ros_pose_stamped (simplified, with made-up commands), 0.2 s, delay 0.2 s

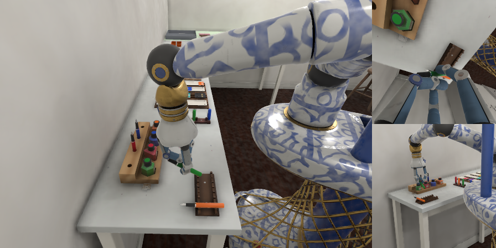R 351 379 105, -10 -4 -99, -93 -36 10, 15, tips 0 20 122, 12 5 147, -12 6 147. Base. Camera 193 695 471, 35 -75 -56, -90 -43 2
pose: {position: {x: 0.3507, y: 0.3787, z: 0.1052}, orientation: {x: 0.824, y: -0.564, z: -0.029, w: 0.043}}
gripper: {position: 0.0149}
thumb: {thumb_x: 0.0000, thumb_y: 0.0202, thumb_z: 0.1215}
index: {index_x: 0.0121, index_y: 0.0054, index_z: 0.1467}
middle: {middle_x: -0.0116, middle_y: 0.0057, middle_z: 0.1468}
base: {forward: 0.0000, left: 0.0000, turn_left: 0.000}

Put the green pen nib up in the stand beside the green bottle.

pose: {position: {x: 0.3592, y: 0.3793, z: 0.1170}, orientation: {x: 0.825, y: -0.565, z: -0.016, w: 0.028}}
gripper: {position: 0.0005}
thumb: {thumb_x: 0.0000, thumb_y: 0.0202, thumb_z: 0.1220}
index: {index_x: 0.0069, index_y: 0.0047, index_z: 0.1446}
middle: {middle_x: -0.0065, middle_y: 0.0048, middle_z: 0.1448}
base: {forward: -0.0001, left: -0.0001, turn_left: 0.000}
